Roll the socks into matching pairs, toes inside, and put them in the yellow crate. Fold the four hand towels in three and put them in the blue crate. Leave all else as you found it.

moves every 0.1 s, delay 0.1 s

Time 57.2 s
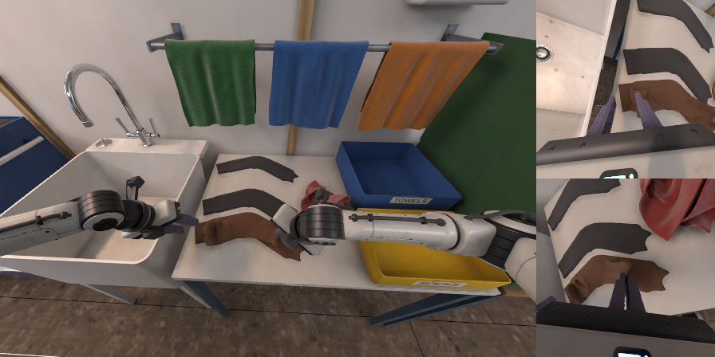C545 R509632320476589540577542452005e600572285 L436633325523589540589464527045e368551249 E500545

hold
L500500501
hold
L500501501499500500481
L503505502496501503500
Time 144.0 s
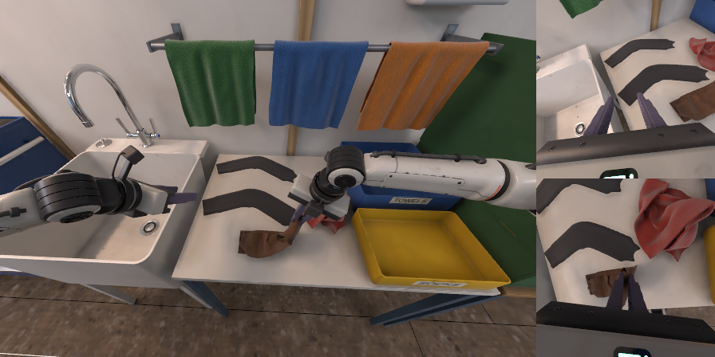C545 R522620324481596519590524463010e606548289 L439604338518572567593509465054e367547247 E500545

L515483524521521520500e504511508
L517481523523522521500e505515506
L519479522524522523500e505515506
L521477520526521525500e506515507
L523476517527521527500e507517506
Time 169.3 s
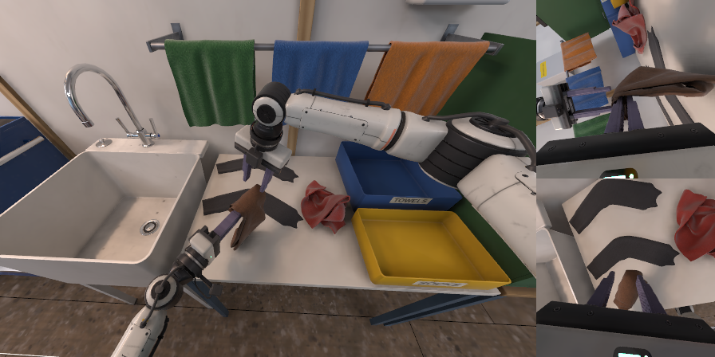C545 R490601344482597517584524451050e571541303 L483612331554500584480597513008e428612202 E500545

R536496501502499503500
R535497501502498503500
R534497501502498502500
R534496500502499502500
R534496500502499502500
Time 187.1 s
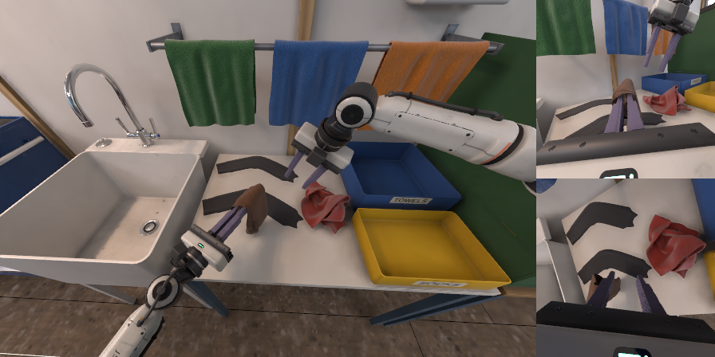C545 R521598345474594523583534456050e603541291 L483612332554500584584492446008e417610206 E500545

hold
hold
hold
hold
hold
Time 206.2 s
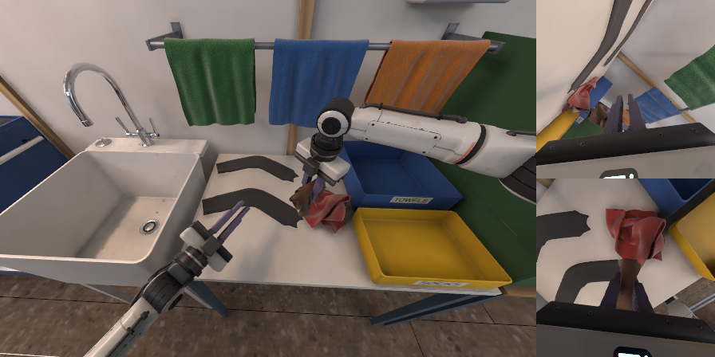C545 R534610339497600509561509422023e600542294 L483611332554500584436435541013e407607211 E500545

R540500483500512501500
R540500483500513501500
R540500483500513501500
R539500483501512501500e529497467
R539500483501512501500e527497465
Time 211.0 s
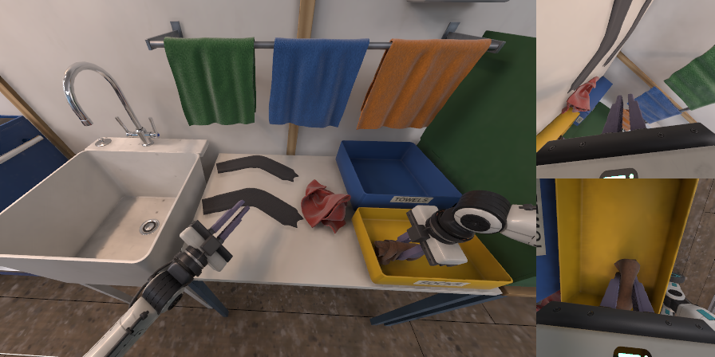C545 R597637308501599514496514401023e638544241 L483611332554500584436435541013e407607211 E500545

R498508488
R498507488
R499507488500501501500
R499505493
R499502497
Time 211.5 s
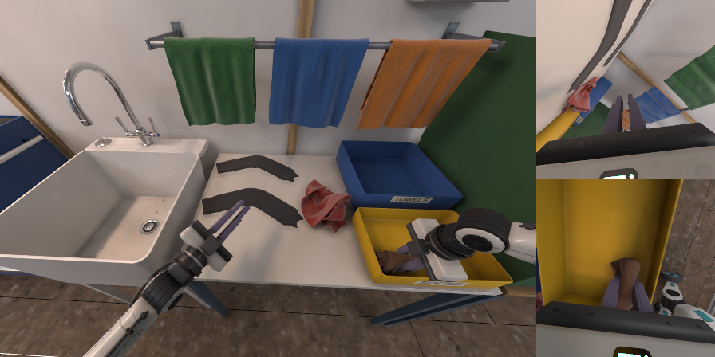C545 R596642301500599514496514401023e638544237 L483611332554500584436435541013e407607211 E500545

hold
hold
R501501501500500500516
R501501503
R500501504
R499501505
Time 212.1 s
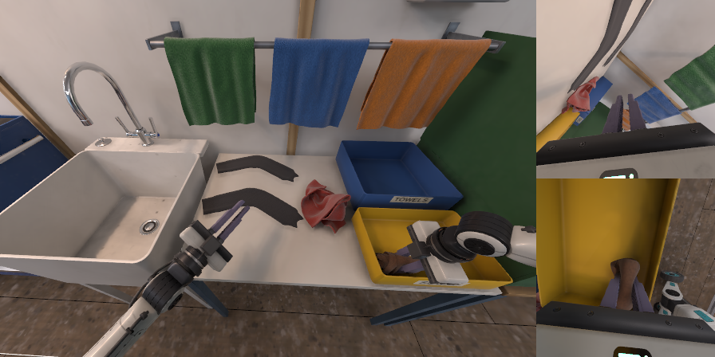C545 R596642301500599514496514401025e638544237 L483611332554500584436435541013e407607211 E500545

R496500503
R492500501e498500508
R491500501e498499509
R491500501
R490500500
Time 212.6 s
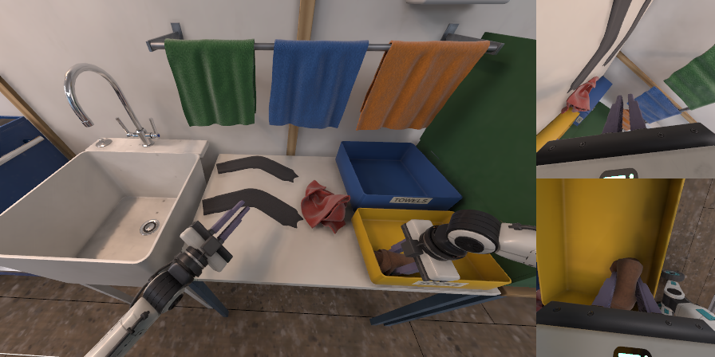C545 R593643302500599514496514401040e638545241 L483611332554500584436435541013e407607211 E500545

R490500500
R494500501
hold
hold
hold
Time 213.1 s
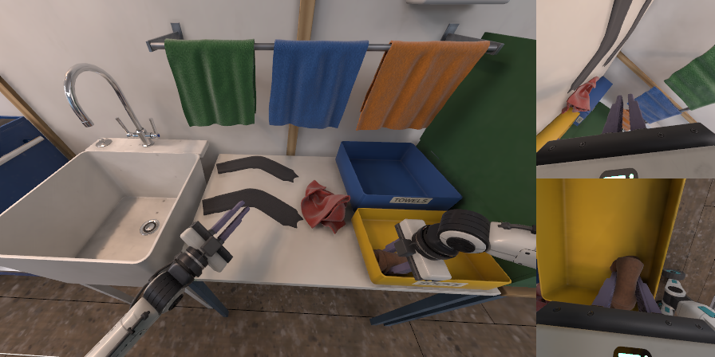C545 R590643302500599514496514401040e637546243 L483611332554500584436435541013e407607211 E500545

hold
R500500501500500500521
R500500502
R499499503
hold
R500499502
R501499503
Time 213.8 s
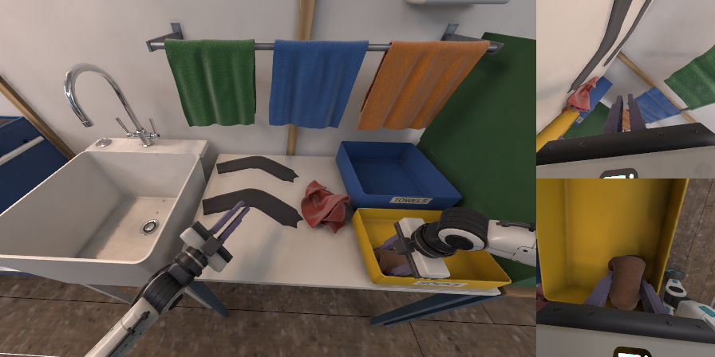C545 R590643303500599514496514401061e637546244 L483611332554500584436435541013e407607211 E500545

R501499503
R500499502
hold
R500500501
hold
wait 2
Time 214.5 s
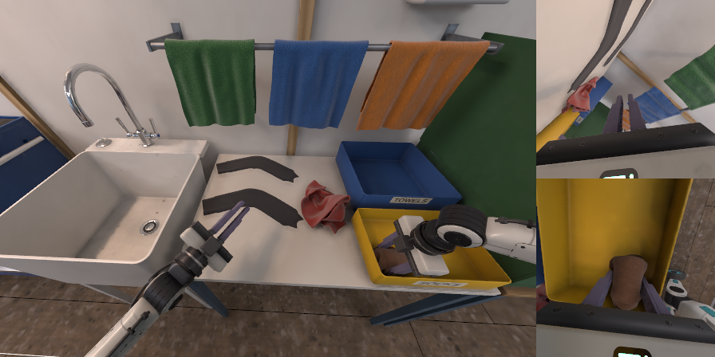C545 R590642304500599514496514401061e637546244 L483611332554500584436435541013e407607211 E500545

R500493499
R500487498
R500485498
R500485497
R500485498
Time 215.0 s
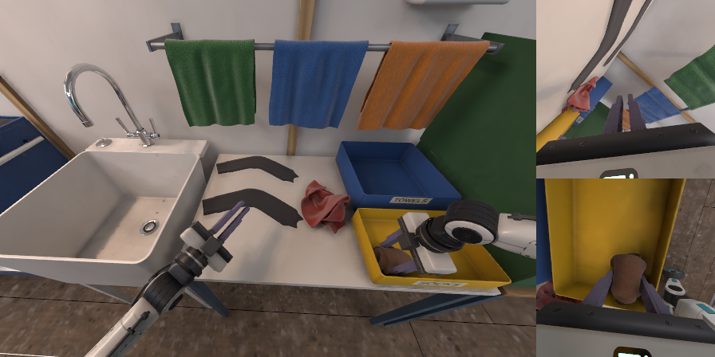C545 R590637304500599514496514401061e637545242 L483611332554500584436435541013e407607211 E500545

R500485498
R500485498
R500483497
R500474496
R499464495
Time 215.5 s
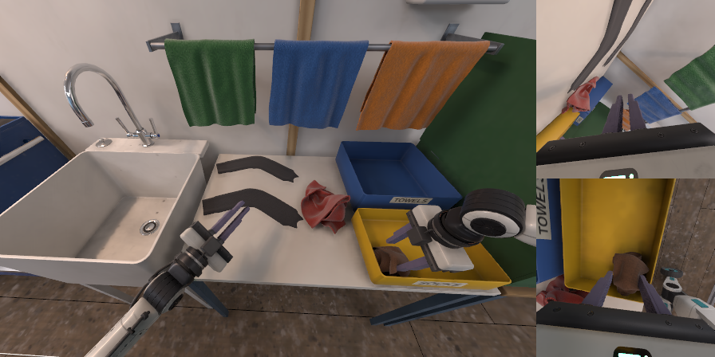C545 R590627302500599514496514401061e638542239 L483611332554500584436435541013e407607211 E500545

R500459494
R500462494
R500478496
R500494499
hold
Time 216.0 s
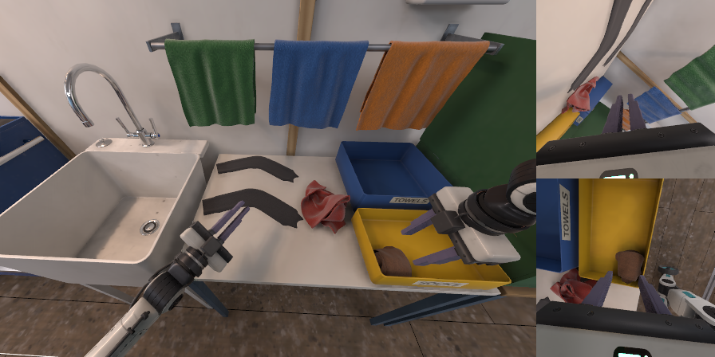C545 R590610300500599515496515401061e639539233 L483611332554500584436435541013e407607211 E500545

hold
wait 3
L500501501
L501502503500500502500
L503503507500501504500
L505505511500501506500
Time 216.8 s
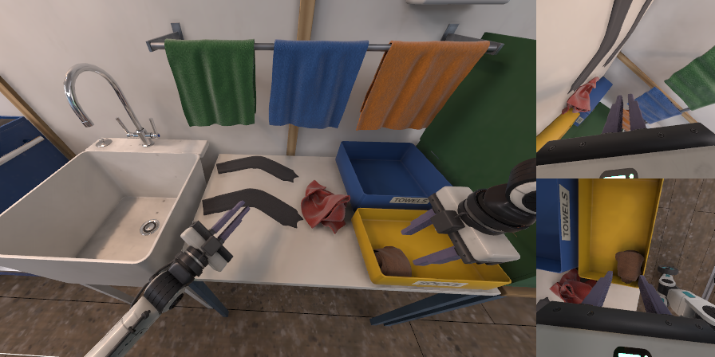C545 R590610300500599514496514401061e639539233 L483612332554501584437434541013e407607212 E500545

L505507514499501509500
L507509516499502511500e499502523
L507510519499502514500
L508511520499503516500
L507512521499504518500e496496535
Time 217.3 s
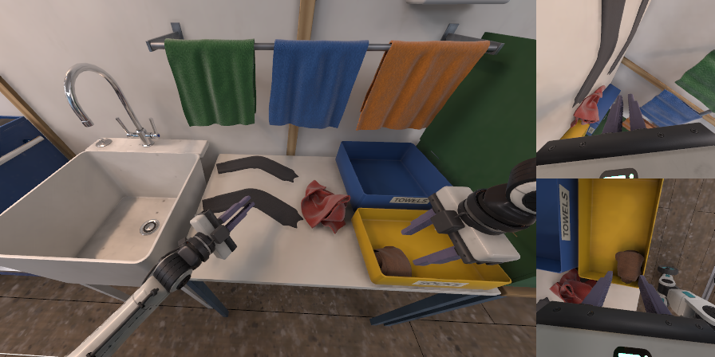C545 R590610300500599514496514401061e639539233 L486616341555512582451424544013e406608223 E500545

L506513522498505520500e497495537
L505512522498507523500e497492540
L502512521499508525500e496488542
L498511520499509526500e495484542
L493509519498510527500e496480543
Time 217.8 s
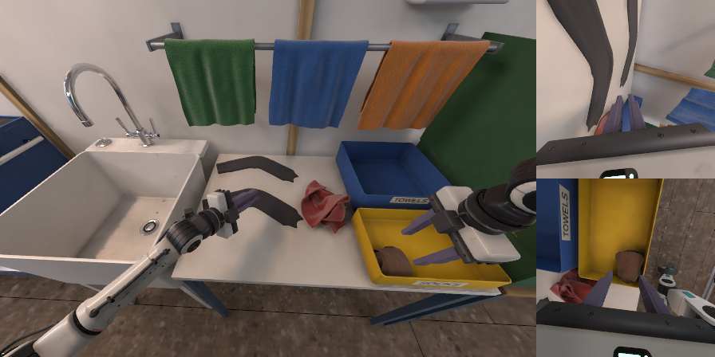C545 R590610300500599514496514401061e639539233 L489623353554537576491413549013e404604244 E500545

L489506517498511528500e496477542
L484503515498511529500
L478500514497511529500
L474496512496512529500
L470492509495512528500
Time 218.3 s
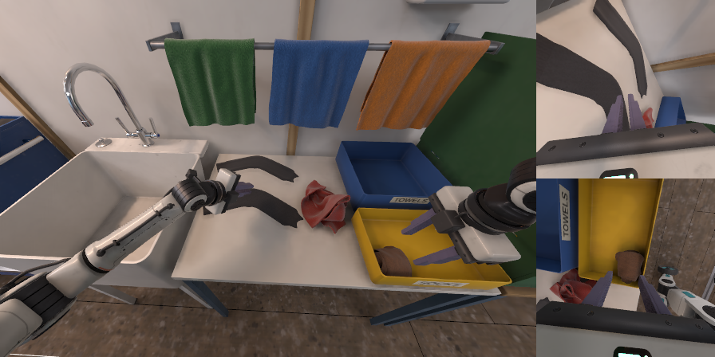C545 R590610300500599514496514401061e639539233 L482625362540566564546425548013e402591267 E500545

L467488507495511526500e497466528
L465484505494510525500e497465525
L465481503494510523500e498467521
L466480501493509520500e498469517
L468479499493507518500e498471514
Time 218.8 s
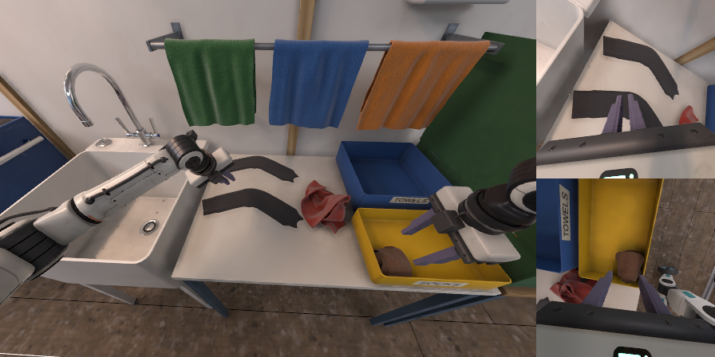C545 R590610300500599514496514401061e639539233 L463618365514586550584463539013e400573281 E500545

L470479498494506516500e499474511
L474480497494506514500e499478508
L478483497495505511500e499482506
L483486497496503508500e500486505
L488490497497502506500e500488504
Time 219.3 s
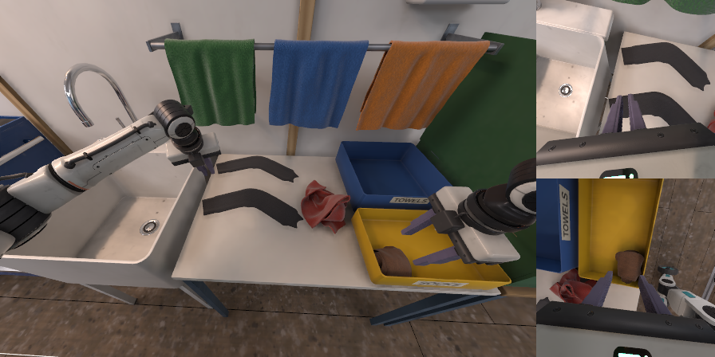C545 R590610300500599514496514401061e639539233 L448607364494592539595493530013e399559287 E500545

L494494498498501503500
L498497499499500501500
hold
hold
hold
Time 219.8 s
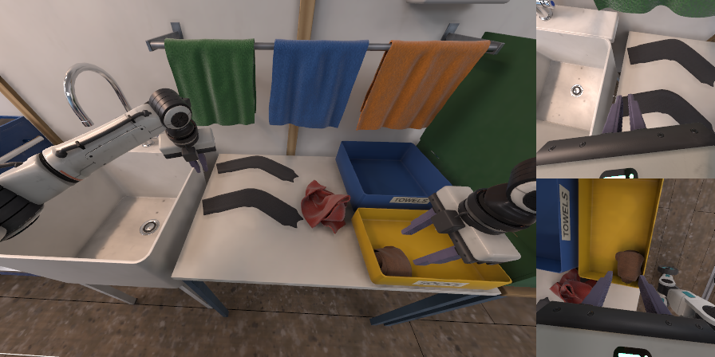C545 R590610300500599514496514401061e639539233 L444604363489593536596500529013e398556287 E500545

B507500500
B521500500
L500502502 B537500500
B547500500
B550500501
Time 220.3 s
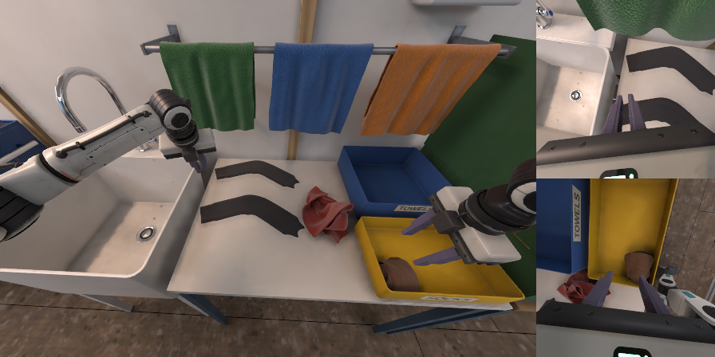C545 R590610300500599515496515401061e639539231 L444604363489593536596500529013e398556285 E500545

B545500501
B533500500
B517500500
hold
hold
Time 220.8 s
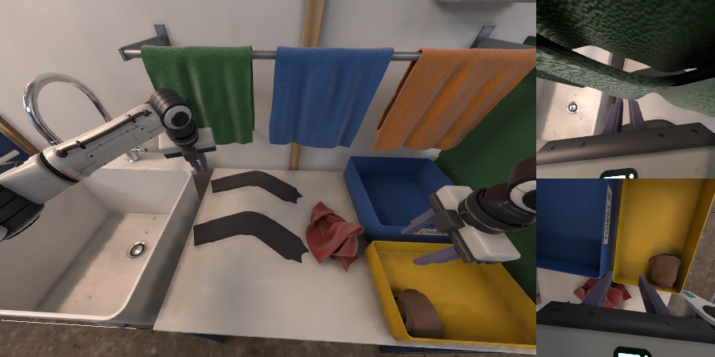C546 R590610299500599514496514401061e639539233 L444604363489593535596500529013e398556287 E500545

hold
hold
hold
hold
R497500502500499499476 L500501500500500500523
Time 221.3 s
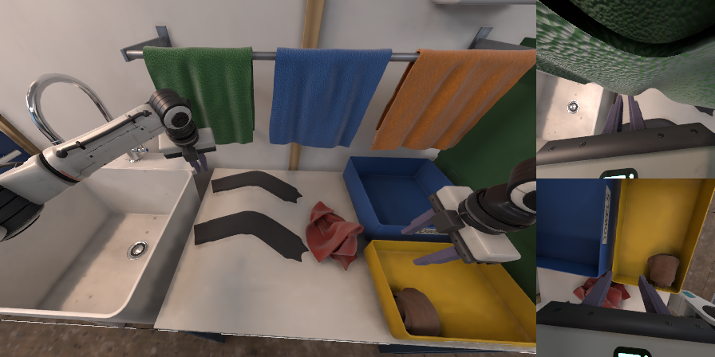C545 R590610300500599514496514401061e639539233 L444604363489593536596500529013e398556287 E500545

R485500512500494497500 L500506501501500500500
R471500522501489494500 L500512503502500501500
R465500527501486493500 L499514504502500501500
R464499528501486493500 L500514503503500500500
R464499527501486493500 L500513503503500500500
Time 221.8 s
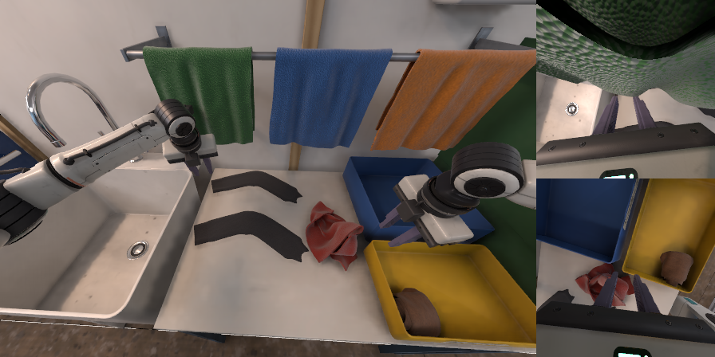C545 R577610309506599516514515402037e635542251 L444609364489592538596500529036e398558287 E500545

R464500527501486493500 L499514503502500501500
R465500527501486493500e468500547 L499513504502500501500
R465500527501486493500 L500514503503500501500
R465499527502486493500 L500513503
R465501527502486494500 L500513503502501500500
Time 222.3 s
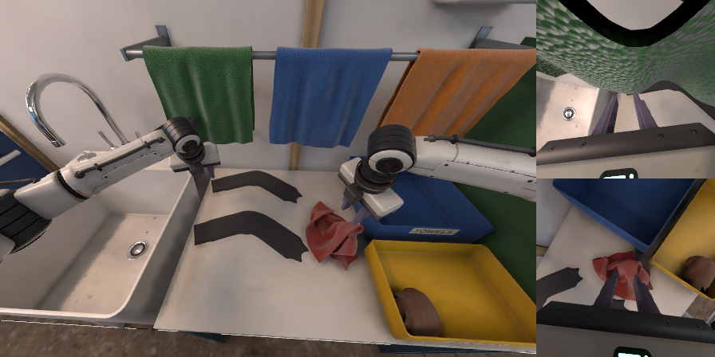C545 R557610324515597520542512410037e618544280 L444616366487589543596500529036e398562285 E500545

R469509530501488495500 L500514506502501500500
R473517533501490495500 L500514508
R475521534501490496500 L501513510501500500500
R476522534501490496500e466506517 L500513509
R476522533501490496500e466504515 L500513509501500501500
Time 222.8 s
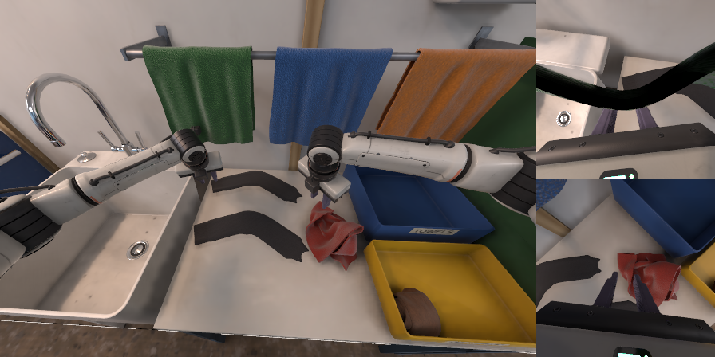C545 R540617342521595524561507421037e597547295 L444624370487588545596500528036e400565285 E500545

R475522534502490496500 L500514510
R475522534502491496500 L500514510
R475521534501491496500 L500513510501500500500
R476521534501490496500 L499513509
R478521532502491496500 L500513509501500500500
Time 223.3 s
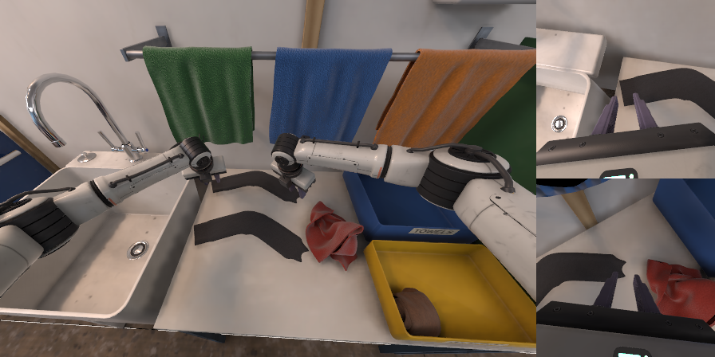C545 R526629360524592529575501434037e575551302 L444631376486588546596500528036e405568287 E500545

R486513520502495498500 L501508505
R496504507501498500500 L500502501
R501500501
hold
hold
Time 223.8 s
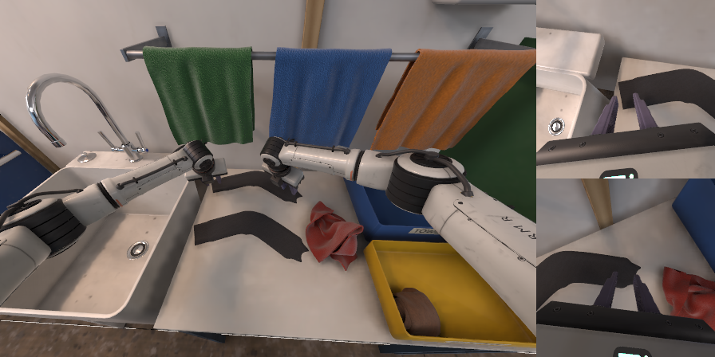C545 R521634367525591532579500439037e563555302 L444634377486587546596500528036e406569287 E500545

hold
R505508503 L500507507e505498503
R510516507 L499514514
R512520509 L500517517
R510518507 L500517514
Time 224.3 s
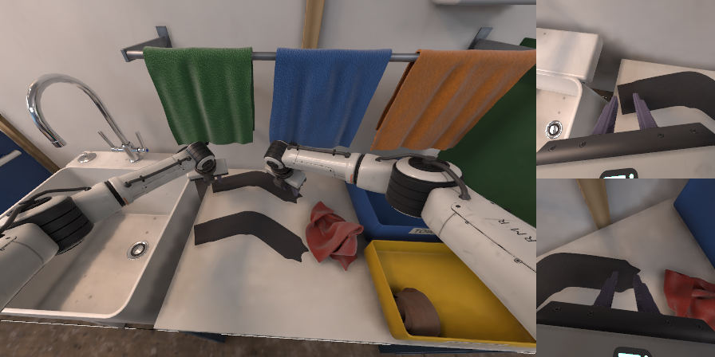C545 R524638369525591532579500439037e563557302 L443638381486588546596500528036e409569289 E500545

R505512504 L500512508
R501508501 L500508503
R500506500 L500506500
R500505500 L500505500
R500503500 L500503500
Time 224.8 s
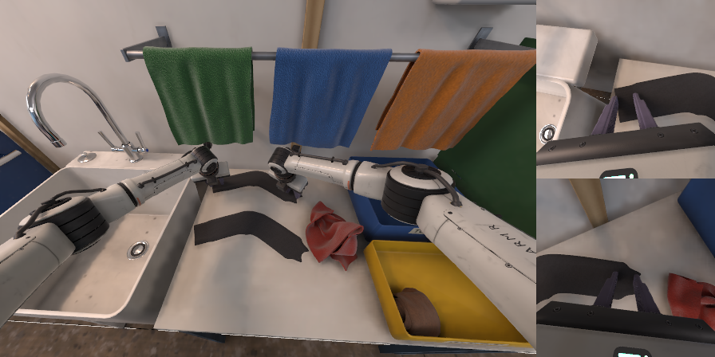C545 R526644371525591532579500439037e563560301 L443644385486588546596500528036e414571290 E500545

hold
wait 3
R500501501500500500497 L501502500500500500497
R499501501 L501502500500500500508
R498501501 L502502500
R498501501500500500496 L502502500
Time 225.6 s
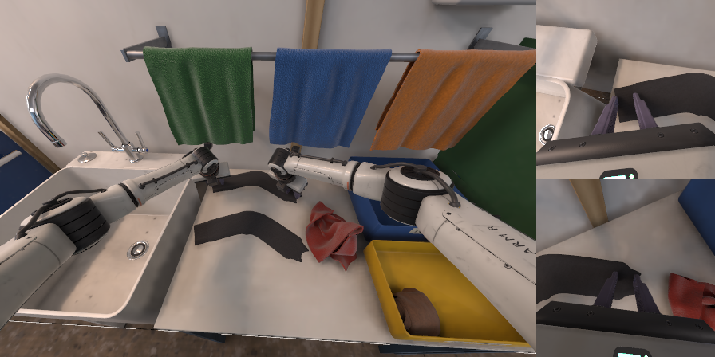C545 R526644371525591533579500439036e562561301 L444644385486587547596500528036e415571290 E500545

R499501501 L502502500499500499497
R499501501500500500497 L502502500
R499501502 L502502501500500500500
R499501501499500500497 L502502501500500500497
R498501501 L502502500
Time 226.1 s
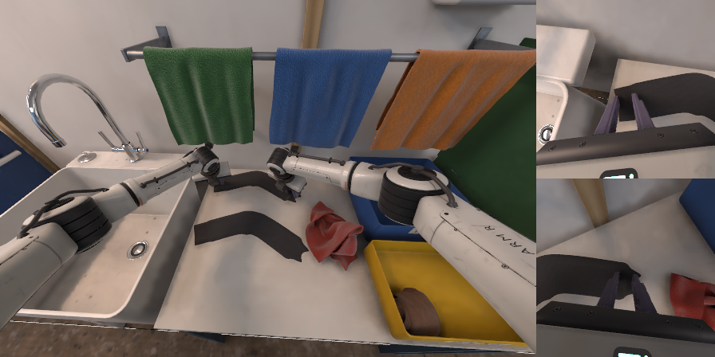C545 R525644372525591533579501439029e561561301 L444644385486587547596500528030e415571291 E500545

R498501501500500500497 L502502500500500500497
R498501501 L502502500
R499501501500500500497 L502502500500500500497
R499501502 L502502501
R499501502500500500497 L502502500499500499497
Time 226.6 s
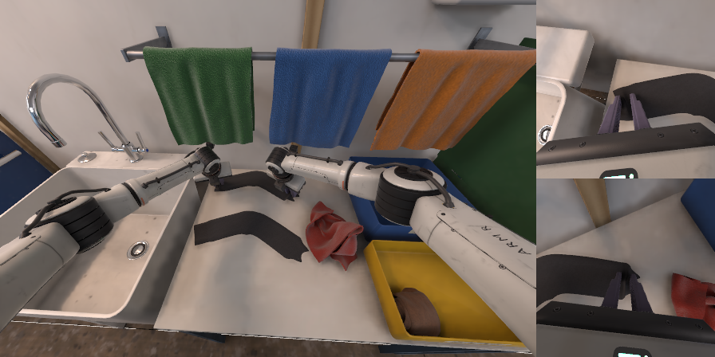C545 R524645372525591532579500439020e560561301 L445644385486587547596500528022e416572291 E500545

L503502500
R499501501500500500497 L502502500500500500497
L502502501
R498501501500500500497 L502502501500500500497
R498501502 L503502500
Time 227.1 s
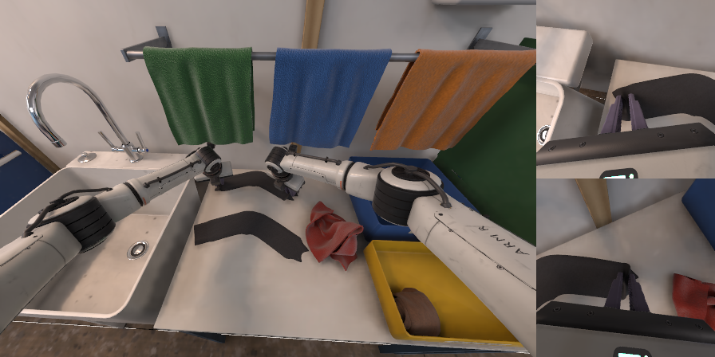C545 R524645373525591532579500439014e559561301 L446644386486587547596500528016e417572291 E500545

R498501502500500500497 L502502500499500500497
R499501501
R500501500500500500497 L501502500500500499497
hold
L500502500500500500497
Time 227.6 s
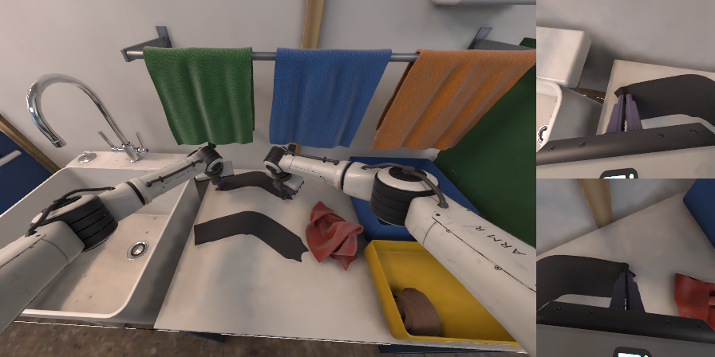C545 R523644373525591533579500439004e557561300 L447644386486587547596500528005e418572291 E500545

hold
hold
R501495499500500500508e504493502 L499495498
R501488497 L499489496
R500484496 L499485495500500500508
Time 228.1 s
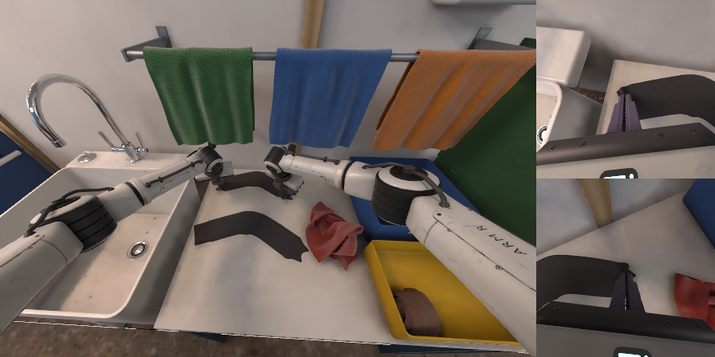C545 R523644373525591532579500439004e558560301 L447644386486587547596500528003e417571291 E500545

R499484494 L500484494
R499481489499500500508 L499481490
R499476485 L499477485
R499475483 L499475482500500500508
R500476481 L499476481e483489497
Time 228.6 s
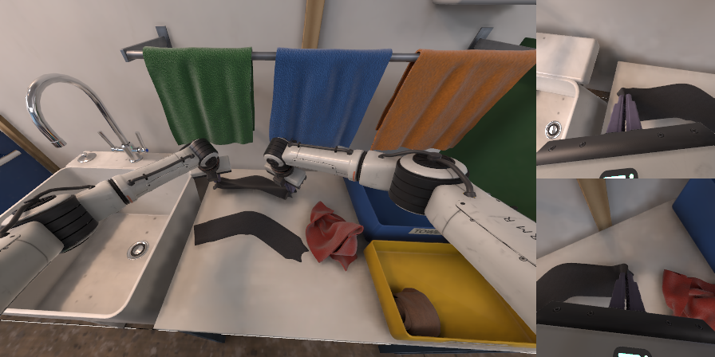C545 R523633367524591532579501439004e565554302 L447633380486587547596500528004e410569289 E500545

R499479477 L498479477499499500500
R498482472e514488500 L498482472
R498484469 L498484470
R499485470 L498485470
R499490474 L499491473
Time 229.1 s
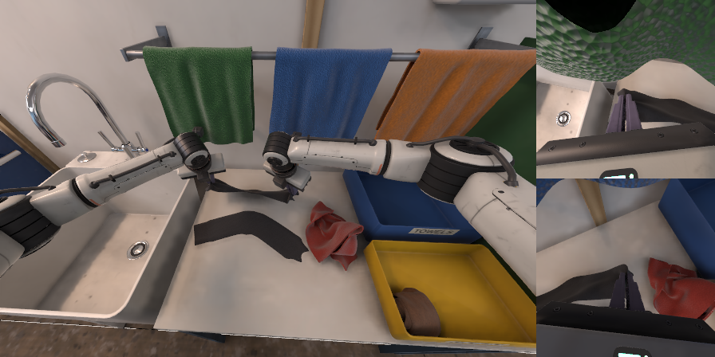C545 R522622354524591533579501439004e574548302 L446621366486587547596500528004e399565285 E500545

R499496478 L499497477
R499499480 L499499480
R499499480 L499499480
R499498480e502496500 L499499479
R499499481e501497500 L498499481
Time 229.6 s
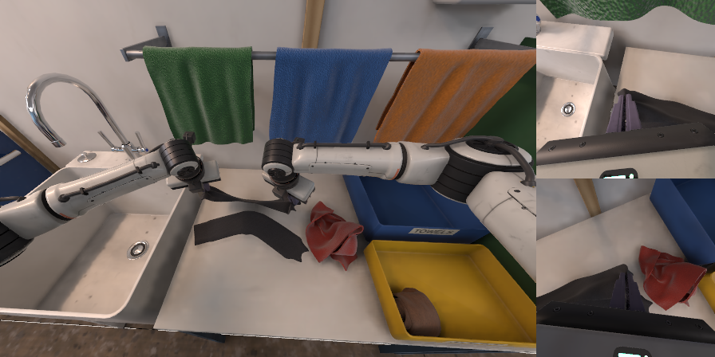C545 R522618341524591532579500439004e578548301 L445618353486587547596500528004e393565280 E500545

R500499489 L499499489
R500500496
hold
hold
hold
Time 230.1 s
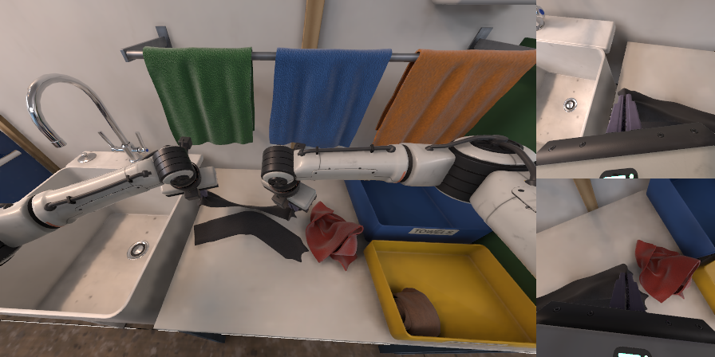C545 R522618335525591532579500439004e579547301 L445618348486587546596500529004e390565278 E500545

hold
hold
hold
hold
R498502495 L498502495
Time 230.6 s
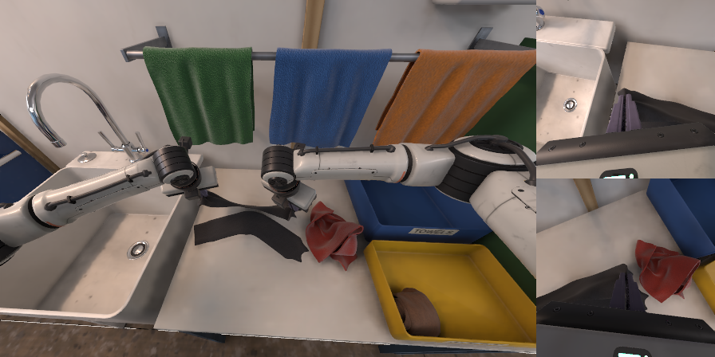C545 R522618335525591532579500439004e579547301 L445618348486587546596500529004e391565278 E500545

R496505490 L496504490
R495505488 L494505488
R495505488 L494506487
R495506488 L495506488
R495506488 L496506488
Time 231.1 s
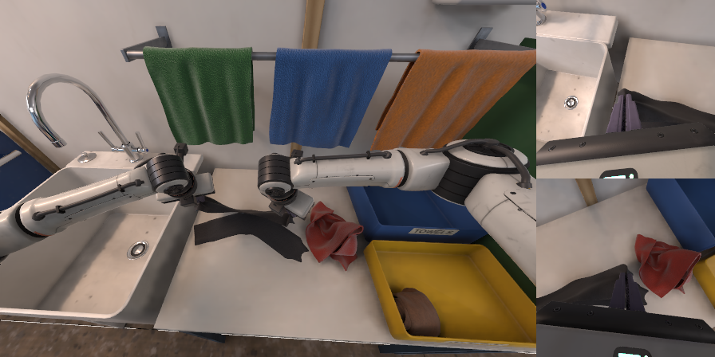C545 R520620331525591532579500439004e577549301 L443620343486587547596500528004e387566274 E500545

R496508488 L497509488
R499512489 L498511489
R500513489 L499513489
R499513489 L499513490e496501495
R499513490 L500514490
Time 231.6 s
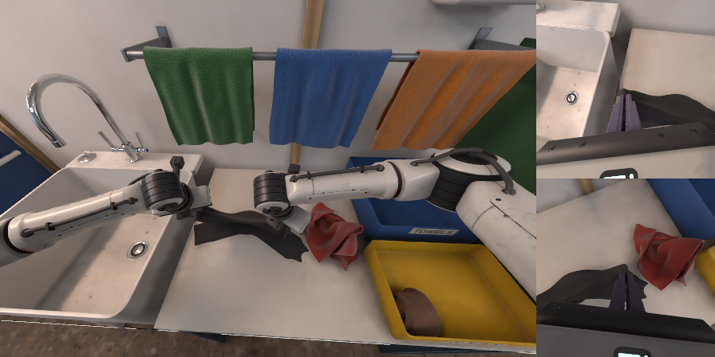C545 R518626324525591532579500439004e576553301 L442625337486587547596500529004e385567270 E500545

R500514492 L500514491
R500515493 L500514492
R499515492e497506499 L499514493
R499514494e497505499 L499515494
R500514495e498505499 L500515496
